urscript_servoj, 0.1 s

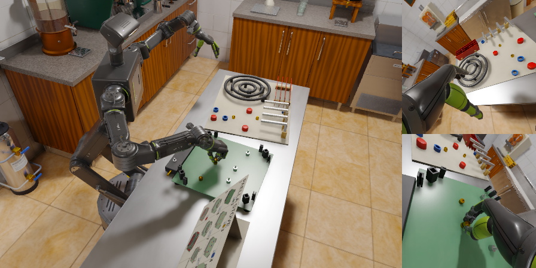R joints 86 72 -88 103 91 -51 -5, 495 -310 954, 0 0 -100, 82 57 0, 8, tips 13 35 124, 24 56 125, 6 59 126, -10 43 56, -22 42 51. L joints 102 64 -63 116 82 -98 49, 437 274 1169, 0 0 -100, -100 0 0, 96, tips 15 12 123, 21 -106 124, 4 -106 125, -13 -107 122, -28 -104 102. Torso joints 411. Base. Camera 425 -1293 1948, 0 76 -65, 100 3 3
servoj([1.4960, 1.2618, -1.5399, 1.8059, 1.5846, -0.8931, -0.0838]) # right
rq_move(234) # right
set_thumb([0.013, 0.035, 0.124]) # right
set_index([0.024, 0.056, 0.125]) # right
set_middle([0.006, 0.059, 0.126]) # right
set_ring([-0.010, 0.043, 0.056]) # right
set_little([-0.022, 0.042, 0.051]) # right
servoj([1.7722, 1.1190, -1.0980, 2.0321, 1.4271, -1.7117, 0.8569]) # left
rq_move(0) # left
set_thumb([0.015, 0.012, 0.123]) # left
set_index([0.021, -0.106, 0.124]) # left
set_middle([0.004, -0.106, 0.125]) # left
set_ring([-0.013, -0.107, 0.122]) # left
set_little([-0.028, -0.104, 0.102]) # left
set_torso([0.411])
set_base([0.000, 0.000, 0.0000])

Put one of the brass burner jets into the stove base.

servoj([1.5059, 1.2658, -1.5567, 1.9394, 1.2309, -0.9532, 0.5150]) # right
rq_move(255) # right
set_thumb([0.019, 0.055, 0.117]) # right
set_index([0.022, 0.047, 0.122]) # right
set_middle([0.005, 0.049, 0.121]) # right
set_ring([-0.010, 0.044, 0.055]) # right
servoj([1.7721, 1.1201, -1.0976, 2.0332, 1.4274, -1.7118, 0.8571]) # left
set_base([0.000, 0.000, -0.0003])
